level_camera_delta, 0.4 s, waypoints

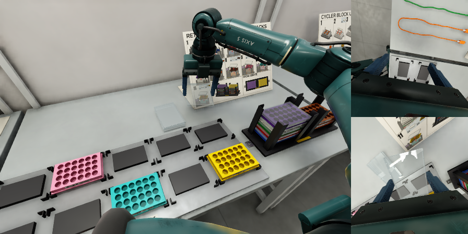R 80 319 470, -1 100 0, 100 1 0, 85. L -495 279 30, 0 100 -2, -31 2 95, 104. Base. Head -18 43. Camera 443, 0 68 73, 100 0 0

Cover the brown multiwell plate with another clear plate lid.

R655475490500551500491 L500500500
